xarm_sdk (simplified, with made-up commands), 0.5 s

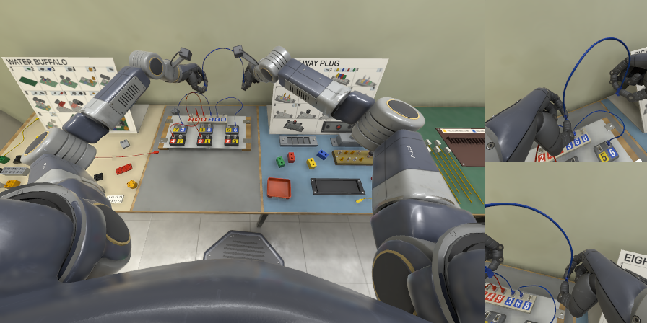R 699 58 227, 12 44 -89, 99 -6 10, 1, tips 18 34 106, 20 54 108, 7 45 62, -10 43 56, -22 42 51. L 669 202 225, 9 -49 -87, -100 -5 -7, 0, tips 18 -34 106, 19 -55 109, 6 -45 62, -10 -42 56, -22 -42 51. Base. Camera 102 5 665, 49 5 -87, 9 -100 0
right.set_servo_cartesian([699.4, 58.1, 227.2, 173.6, -26.5, 89.6])
right.set_gripper_position(6)
right.move_thumb(18.4, 34.1, 106.5)
right.move_index(19.9, 54.4, 108.4)
right.move_middle(6.8, 45.2, 62.4)
right.move_ring(-10.2, 42.7, 56.3)
right.move_little(-21.8, 41.6, 51.1)
left.set_servo_cartesian([668.9, 202.5, 224.8, -175.3, -29.2, -89.4])
left.set_gripper_position(4)
left.move_thumb(17.5, -34.3, 106.2)
left.move_index(19.2, -54.8, 108.7)
left.move_middle(6.5, -44.8, 62.5)
left.move_ring(-10.0, -42.5, 55.9)
left.move_little(-21.8, -42.2, 50.7)
base.move(0.0, 0.0, 0.0)

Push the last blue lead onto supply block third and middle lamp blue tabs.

right.set_servo_cartesian([697.1, 55.8, 229.7, 173.4, -26.4, 89.6])
right.set_gripper_position(0)
right.move_thumb(19.5, 41.3, 103.4)
right.move_index(20.6, 46.9, 103.6)
right.move_middle(6.8, 44.5, 63.1)
right.move_ring(-10.5, 42.2, 55.8)
right.move_little(-21.4, 41.5, 51.0)
left.set_servo_cartesian([666.1, 200.5, 227.5, -175.0, -29.2, -89.7])
left.set_gripper_position(0)
left.move_thumb(17.7, -38.8, 104.2)
left.move_index(19.8, -49.8, 106.0)
left.move_middle(6.5, -44.8, 62.4)
left.move_ring(-10.5, -42.0, 56.5)
left.move_little(-21.1, -41.4, 51.3)
base.move(15.1, 45.6, 4.8)
